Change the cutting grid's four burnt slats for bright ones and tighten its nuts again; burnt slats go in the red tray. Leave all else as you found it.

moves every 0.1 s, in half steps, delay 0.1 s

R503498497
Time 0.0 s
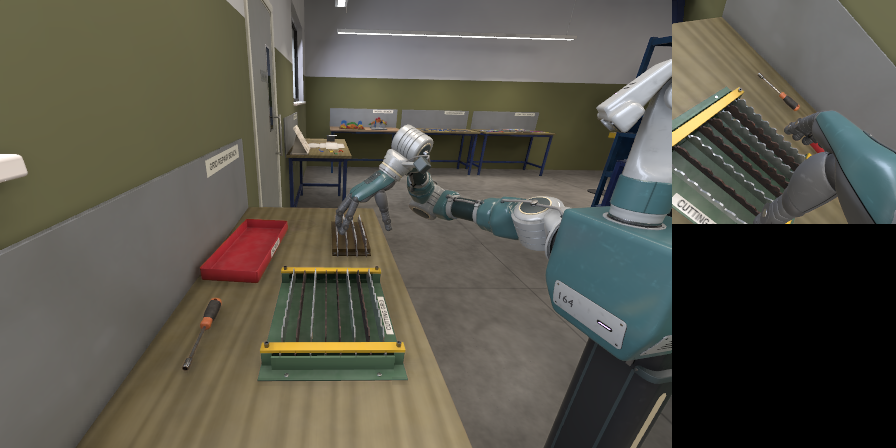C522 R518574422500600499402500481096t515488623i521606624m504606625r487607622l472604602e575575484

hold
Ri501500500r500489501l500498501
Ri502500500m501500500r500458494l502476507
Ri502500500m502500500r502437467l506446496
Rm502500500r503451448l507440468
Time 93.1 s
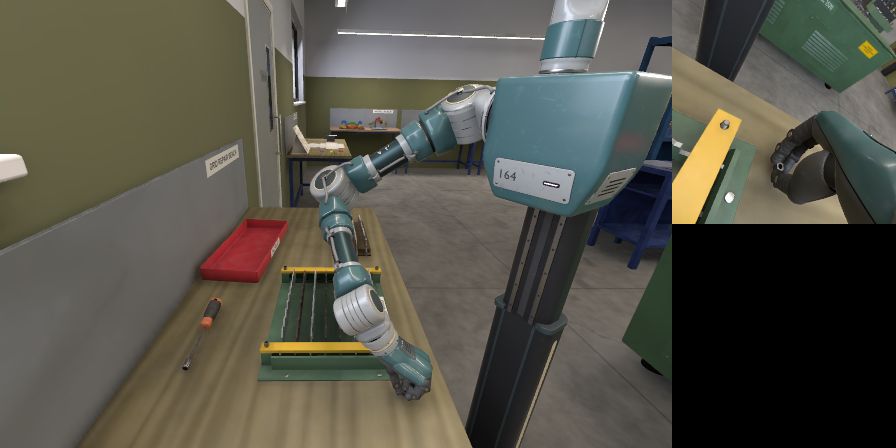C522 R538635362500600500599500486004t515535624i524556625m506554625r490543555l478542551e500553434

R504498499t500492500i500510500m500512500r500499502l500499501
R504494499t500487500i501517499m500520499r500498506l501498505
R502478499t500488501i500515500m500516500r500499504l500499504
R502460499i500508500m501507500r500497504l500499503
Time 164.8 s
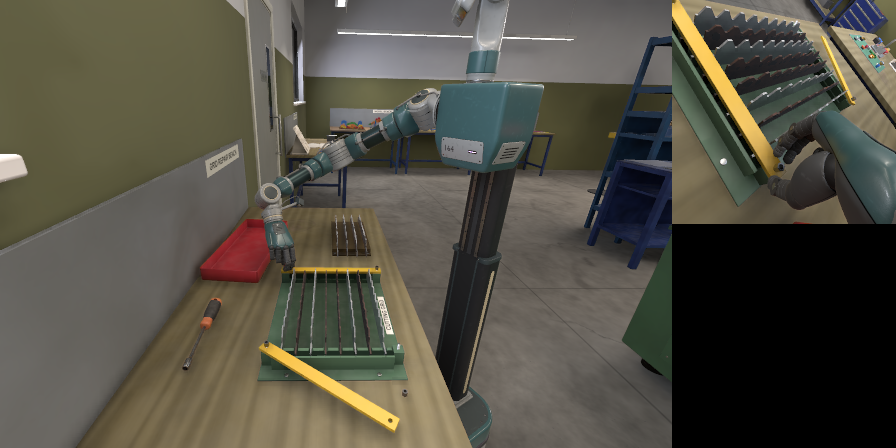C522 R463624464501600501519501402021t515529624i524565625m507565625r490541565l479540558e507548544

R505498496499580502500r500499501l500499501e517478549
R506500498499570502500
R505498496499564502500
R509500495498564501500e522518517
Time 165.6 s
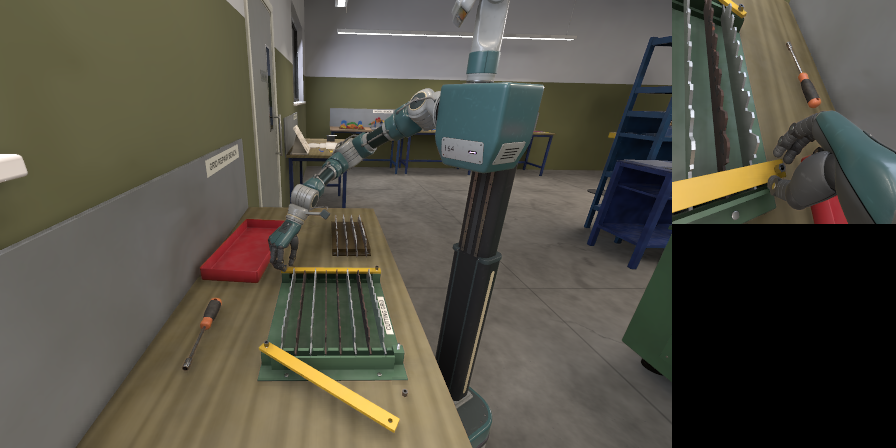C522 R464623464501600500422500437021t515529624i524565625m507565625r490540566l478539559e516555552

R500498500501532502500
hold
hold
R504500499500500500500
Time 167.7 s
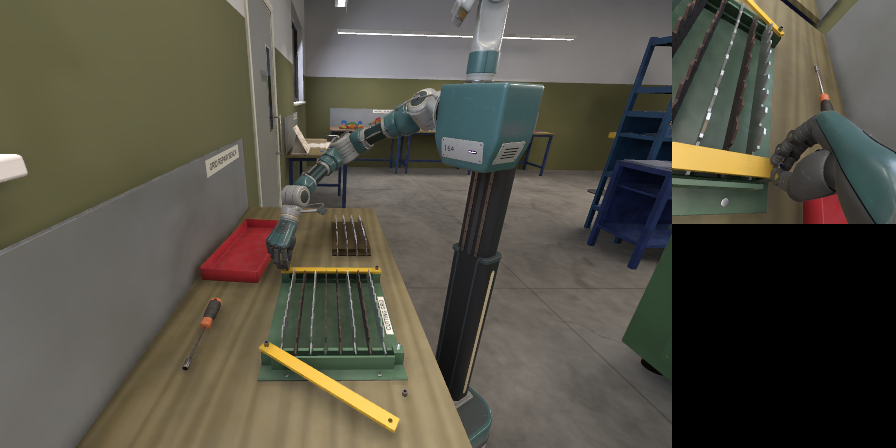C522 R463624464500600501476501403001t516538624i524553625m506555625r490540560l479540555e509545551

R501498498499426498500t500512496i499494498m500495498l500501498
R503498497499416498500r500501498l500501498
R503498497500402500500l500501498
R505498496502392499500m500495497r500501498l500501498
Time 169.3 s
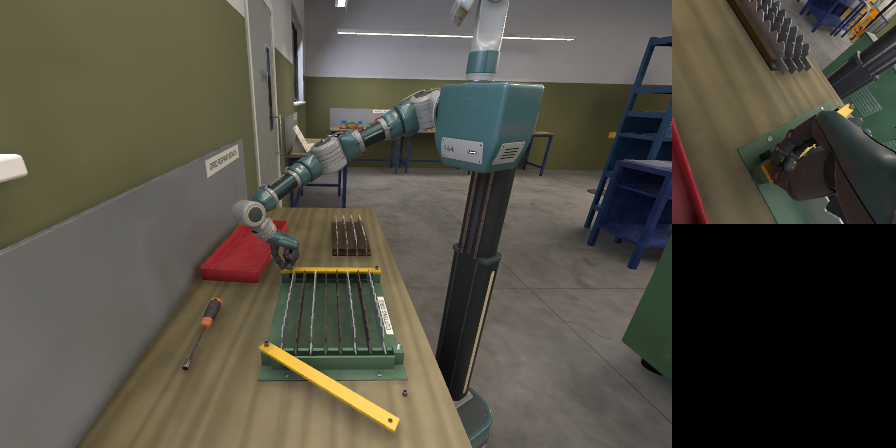C522 R463624464500600499586500552001t515538624i524554625m506555625r490543556l478542551e496543500

Rt499505498i499498499m500498499
R506496500t501501500i500499500m501500500
R506496500502502501500t501500500i501501500m500501500
R505496503t500499500i500501500m500502500
R503496503500502500500t500499500i500502500m500502500
R502498501500504500500t500499500i500503500m500503500
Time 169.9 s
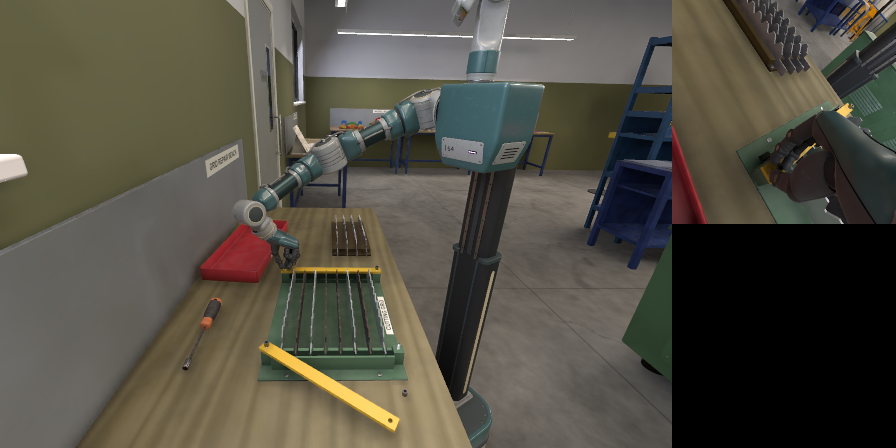C522 R463624464500600500586500550005t516535625i524555625m506557625r490543556l478542551e496543500

R504498501500520500500t500493500i500509500m500509500r500499502l500499501
R504498501498546501500m500509500r500498506l501498505
R504498501498572501500t499495500m500506500r500499504l500499504
R504500501498590501500i500503500m500501500r500497504l500499502e499506546
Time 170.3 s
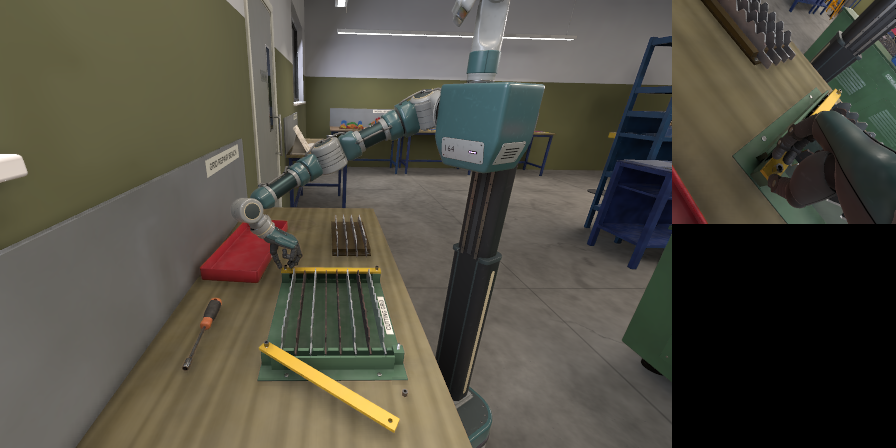C522 R463624464500600500598500521020t516529625i524563625m507566625r490541560l478540555e496544504

R504500501498598501500r500498504l501498503
R504498499498600501500
R506498498498600501500
R504498501498600501500r500500502l500500501
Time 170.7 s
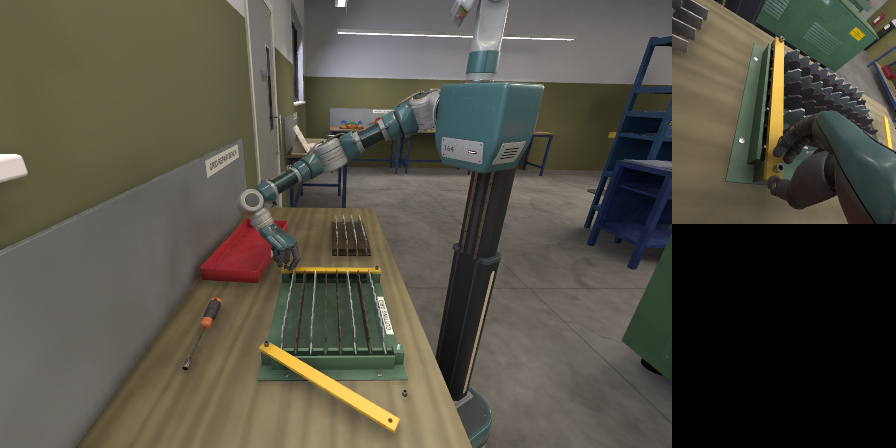C522 R463624464500600501586500449021t515529625i524565625m507565625r490539564l479538558e498547522

R504498499498600501500r500501501e528502602
R504498499499600502500r500501501l500501501
R504498499499598502500
R504498499499594502500l500501501
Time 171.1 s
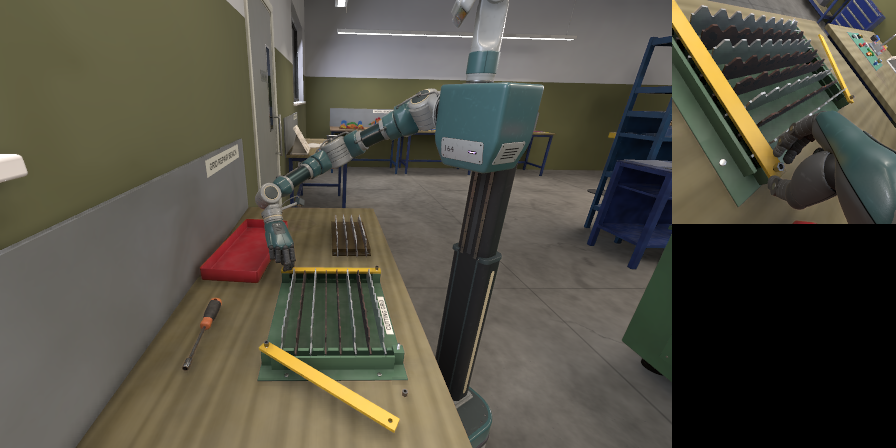C522 R463623464501600501520501402021t515529625i524565625m507565625r491540566l479539559e504546542

R505498496499586502500l500500501
R505498496497576503500
R505498496496566501500
R505498496498560501500e518508518
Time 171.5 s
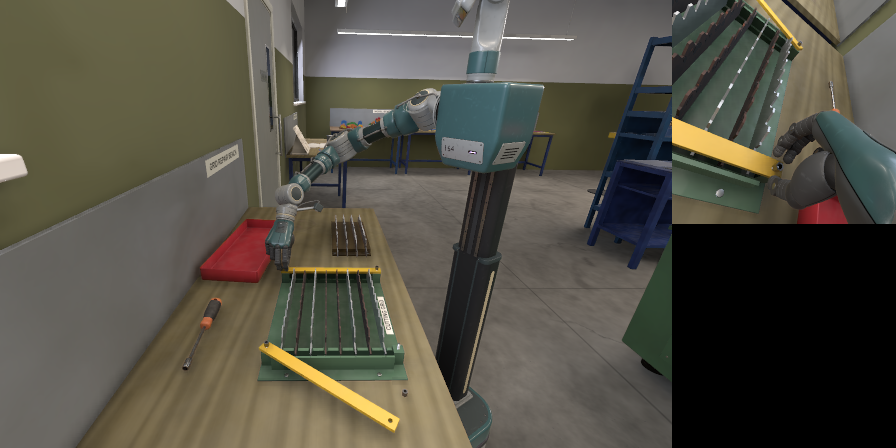C522 R463623464500600500467500406021t515529625i524565625m507565625r490540566l479539560e508543552

R507500496500558500500
R506500498500562500500
R503500497500566500500
R501498498501570502500
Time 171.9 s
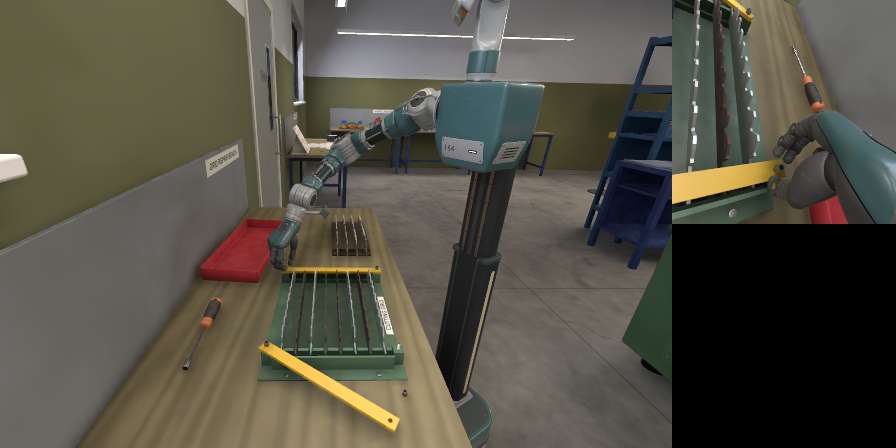C522 R464623464501600500432501427021t515529625i524565625m507565625r490540566l479539560e513549553

R500498500499562502500
R500498500499534502500
R502498499501510502500
hold
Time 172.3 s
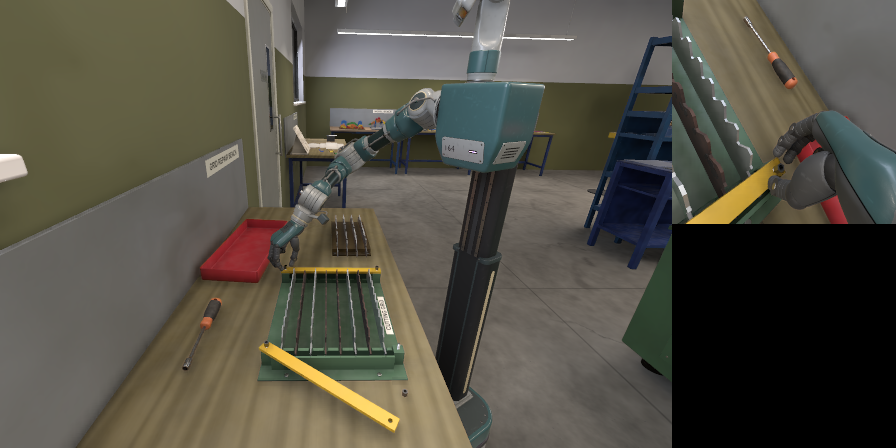C522 R463623464500600500414500449021t515529625i524565625m507565625r490540566l479539560e516554551

hold
R502500499500502500500t500505500i499496500m500496500
R502500501
R502502501502504499500t500505500i500495500m500496500
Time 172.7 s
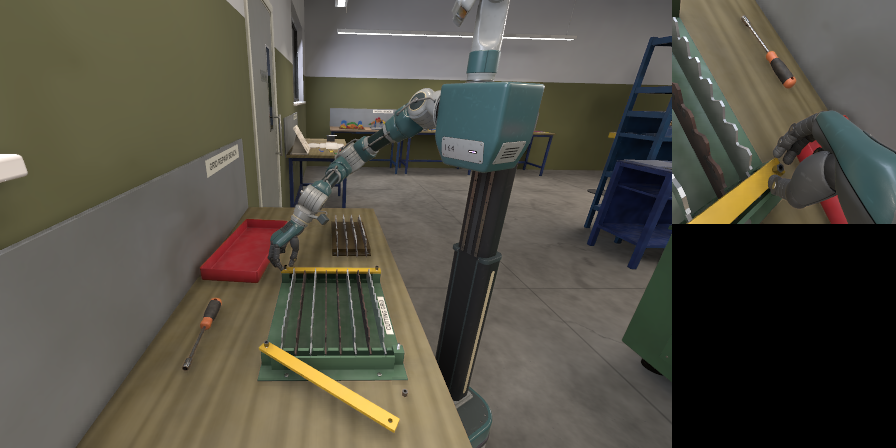C522 R463623464500600500414500450015t515532625i524562625m507562625r490540566l479539560e516555551

R502500501502504499500t500505500i500496500m500496500
R502500499t500505500i500496500m500496500
Rt500505500i500495500m500495500
R502498499500498500500i500495500m500495500
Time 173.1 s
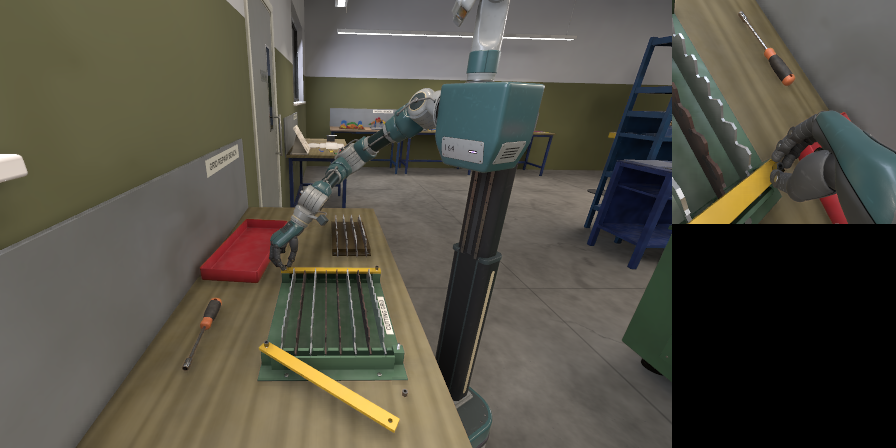C522 R463623464500600500413501451004t515537625i524557626m507556625r490540566l479539560e516555551

R502498499500490500500t500500499i500495500m500495500
R504500499500466500500i500500499m500495500
R504500499500442500500t500508498i499498499m500499499
R504498499500432500500t501513497i499496499m499498498r500500498l500501498
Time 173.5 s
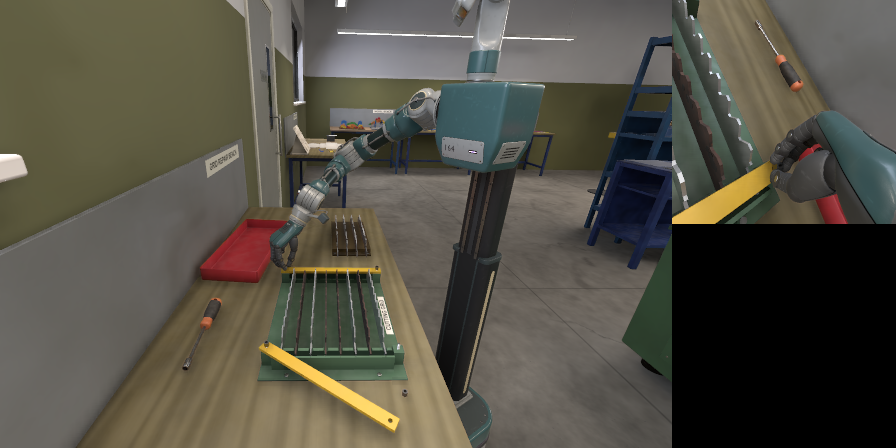C522 R463624464500600501427501432003t515537624i524555625m507554626r490540566l479539560e514550553

R504498499500432500500t501514496i499494498m499497497r500500497l501500497
R501498498500436500500l501500497
R501498498500440500500r500500497l501501497
R501498498500440500500t501513496m500496499r499500497l500500498
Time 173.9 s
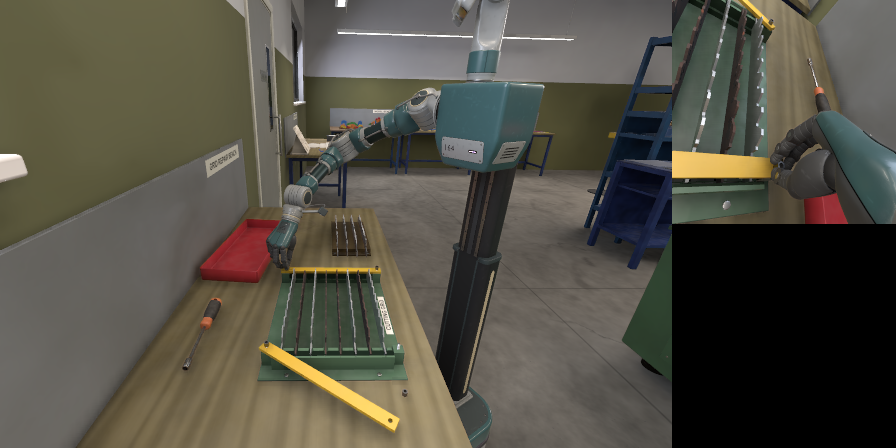C522 R463624464500600501467501406000t515539624i524554625m506554624r491540562l479539556e508543552

R501496498499436498500t501514495i498493497m500496498l500500498
R503496495499426498500t501515495m500496498r500500497l500500498
R503498495499418498500l500501498
R505498494500410500500r500501497l500501498
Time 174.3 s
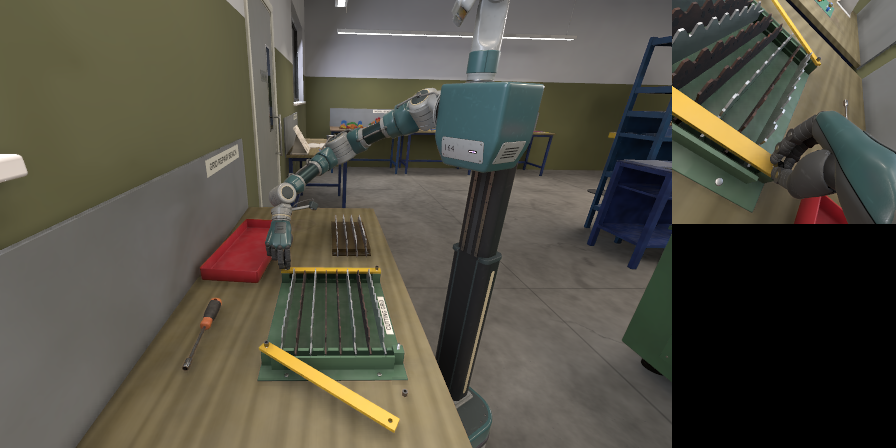C522 R463624464500600500519500402000t515540624i524555625m506553624r490540559l479540553e505546544

R505496494502402499500
R507498494501396498500
R507498496501396498500i498492497r500501499l500501499
R509496495502396499500e471488388
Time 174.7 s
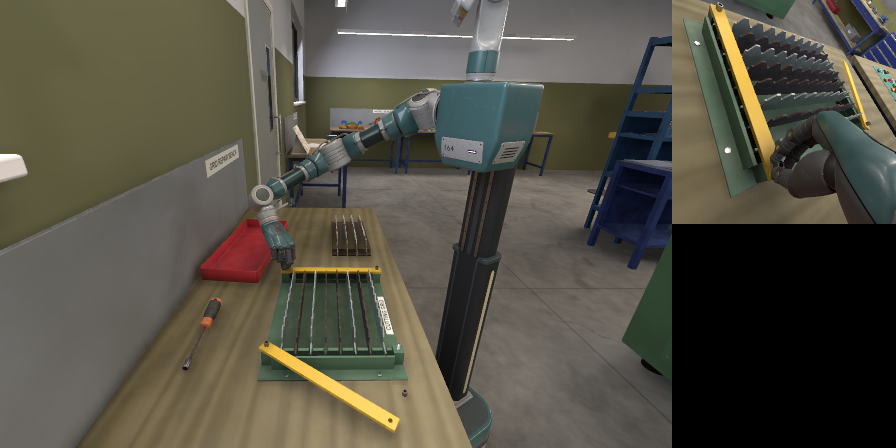C522 R463624464499600499580500440000t515540625i524554625m506553624r490541557l478541552e499547525

R510496497504396499500e477482388
R510496497504398499500m500497499r499501499e486486396
R510496497504400499500e496490409
R510496499504406499500e498492430
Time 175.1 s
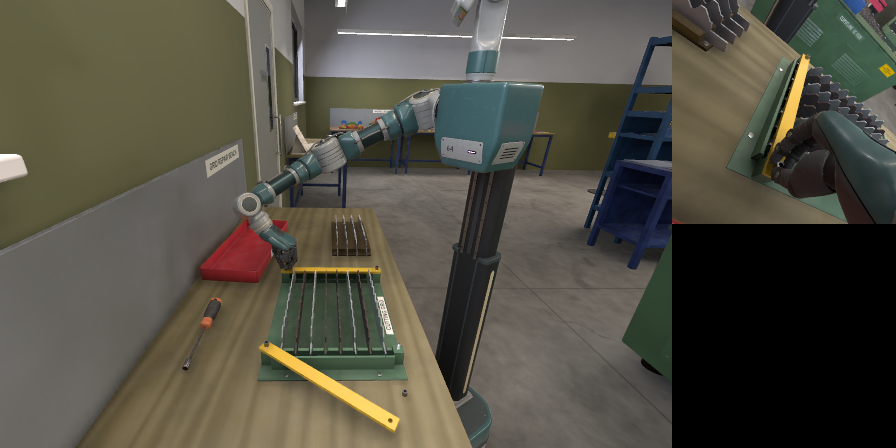C522 R463624464500600499598501520000t515540625i525554625m506553624r490542556l478542551e496544505

R508496500504418499500
R508496500504442499500
hold
hold
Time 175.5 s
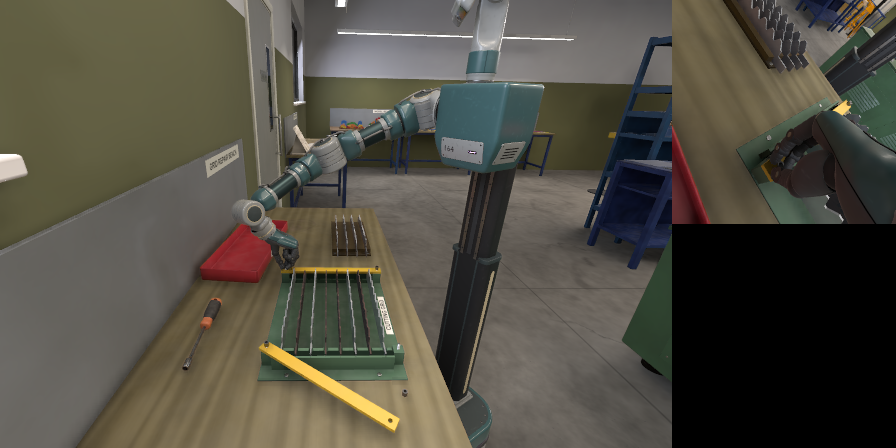C522 R463624463500600499586500551000t515540625i525554625m506553625r489542556l478542551e496543500

Rr500501500
Rt500507498i499496499m500498499
R507496502t500499500i500501500m500501500r500499500
Rr500499500
Rt500499500i500502500m500502500
R505498503500504500500t500499500i500502500m500502500
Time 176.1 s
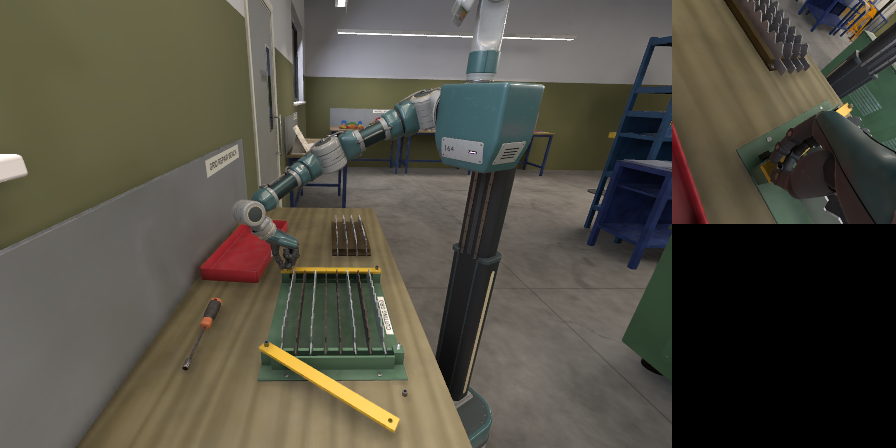C522 R463624464500600500586500551003t515537625i525556625m506555625r490542556l478542551e496543500

R505498503500512500500t500498499i500504500m500504500
R504498501500536500500t500491499i500509500m500509500r500499502l500499503
R504498501500562500500t500491499i499507500r500499506
R504500501500582500500t500494500r500500505l501497504
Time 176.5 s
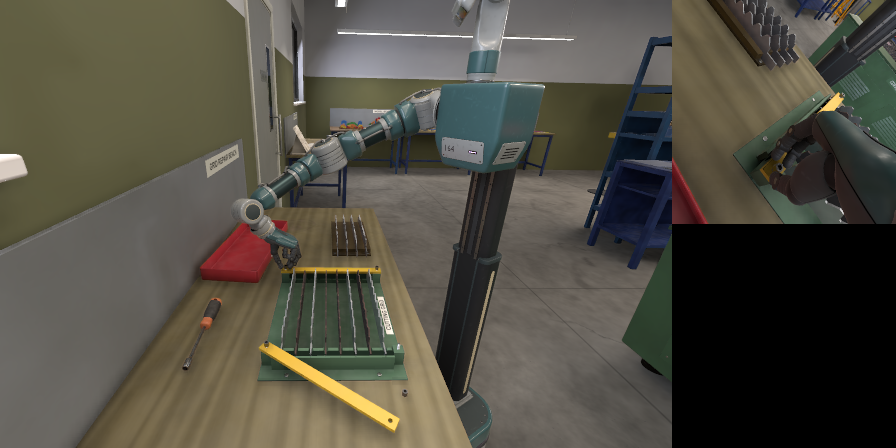C522 R463624464500600500598500519020t515528624i524564625m506563625r490541560l478540554e496544502

R504500501499594502500t500499500m500502501r500500503l501499504e500508563
R504498501499600502500r500500502l501499504
R504496501498602501500r500500502l500501503
R504498501498602501500r500500502l500500502
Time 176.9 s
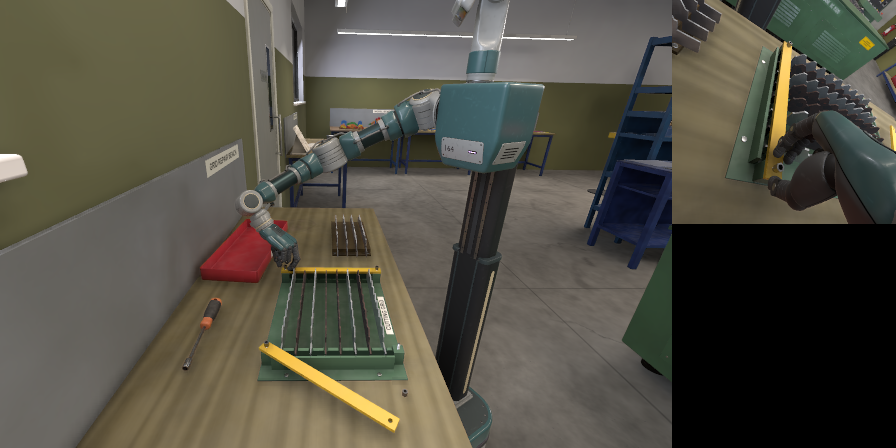C522 R463624464500600501590500456021t515528624i524564625m506565626r490541563l479539558e497546519

R504498499498602501500r500500502
R504498499496600501500r500500502e530500600
R506498498497596503500
R506498498499588502500r500499501
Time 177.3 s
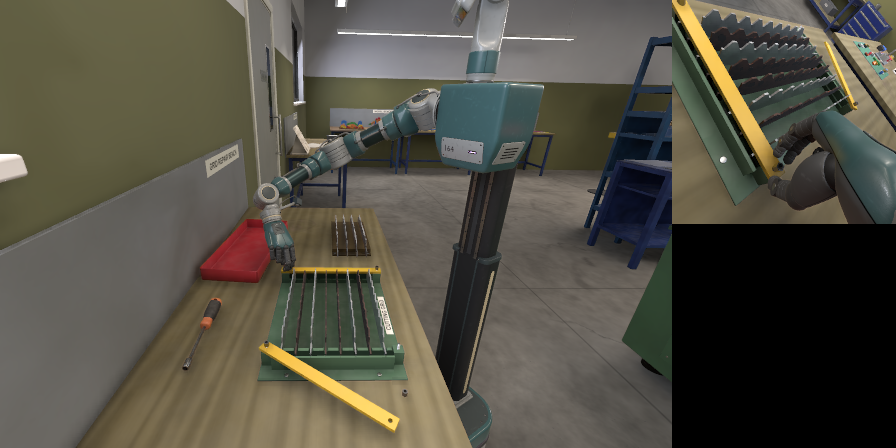C522 R463623464500600501536501407021t515528624i524564625m506565626r490541565l478539559e504546541

R503498497499574502500
R503500497498542501500
R506500498498514501500
R504498499
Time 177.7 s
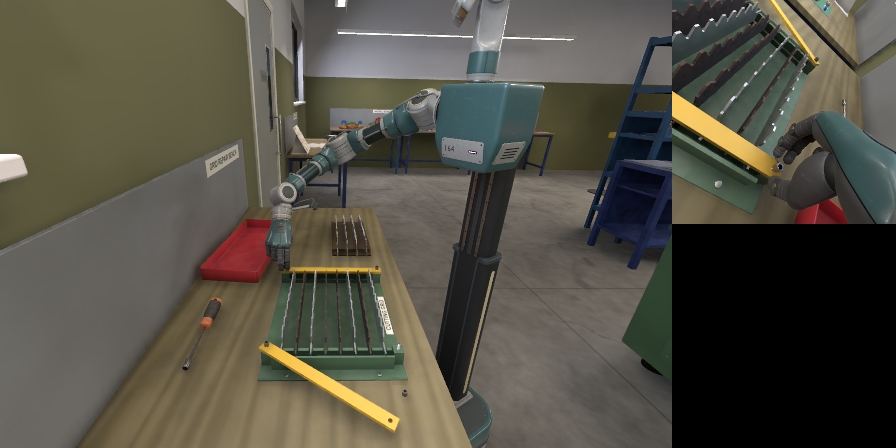C522 R464623464500600500502500400021t515528624i524564625m506565626r490540566l478539559e507545548

hold
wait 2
R504500499500502500500t500505500i500496500m500495500
R502500499500506500500
R502500499500508500500i500495500m500494500
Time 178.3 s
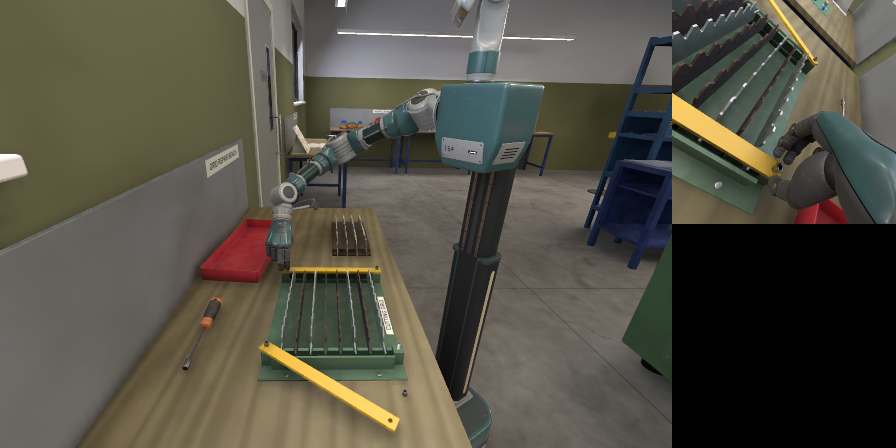C522 R463623464500600500500500400014t515532624i524562625m506561626r490540566l478539559e507545548

R504498499500506500500t500504500i500495500m500494500
Rt500504500i500495500m500494500
Rt500504500i500495500m500494499
R503500497501498502500t500504500i500495500m500495499
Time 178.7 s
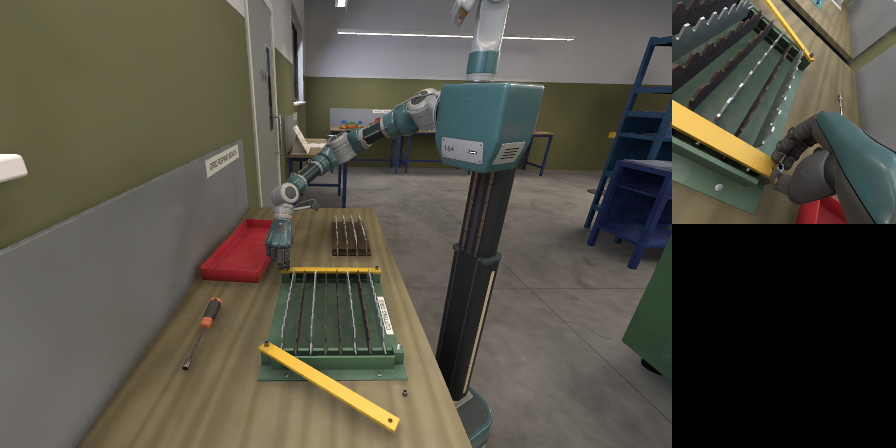C522 R463623464500600500497500400005t515536624i524556625m506555626r490540566l478539559e507544549

R503500497500490500500t500499500i500495500
R504498499502464499500t500505498i499498499m500498499
R502498499502434499500t501510496i499498498m500497498r500500497l501500498
R502500499502412499500t501511496i499498498m500496497e473510429
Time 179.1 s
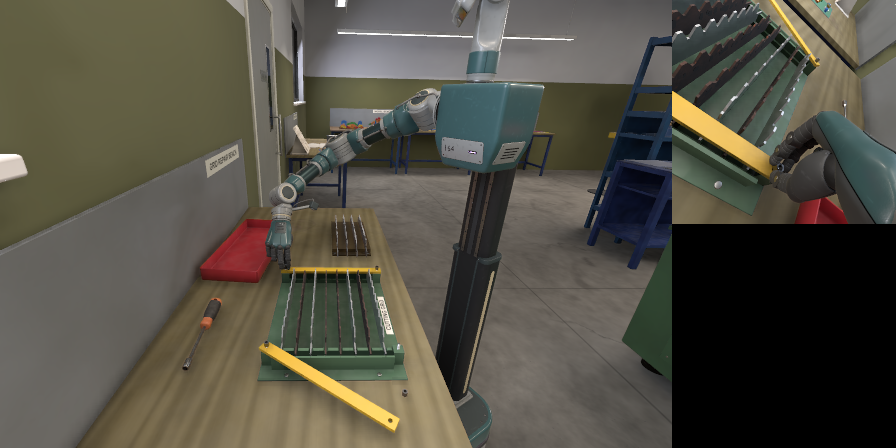C522 R463623464500600501515501401002t515536624i524554626m506553625r490540566l478539559e505546543

R504498499500402500500i499496498m500495497r500500497l501501497
R504498499500398500500t500510497i498495498r500500497
R506498498502396499500t500511497i498494498m500495498l501500498
R506496498504396499500t500512496r500500497l500500498
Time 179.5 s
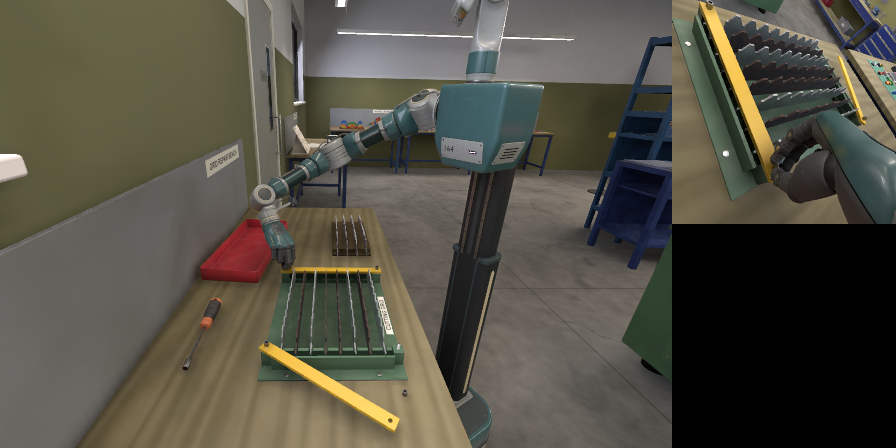C522 R463624464500600499583500444000t516538624i523554625m506552625r490540561l479540555e499547524

R504496499504396499500l500500498e480482385
R504496499502396499500r500501497l500500498
R504496499502398501500l500501498
R506498500502408501500
